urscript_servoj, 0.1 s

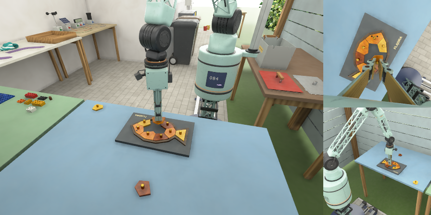R joints 23 43 117 4 20 45, 657 -265 79, 1 2 -100, -95 -31 -2, 11. Torso joints 167. Base. Camera 1227 -91 546, -79 -22 -58, -26 97 -1
servoj([0.4097, 0.7447, 2.0419, 0.0635, 0.3500, 0.7822])
rq_move(239)
set_torso([0.167])
set_base([0.000, 0.000, 0.0000])

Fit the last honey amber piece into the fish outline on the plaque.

servoj([0.4241, 0.7538, 2.0457, 0.0026, 0.3419, 0.9036])
rq_move(245)
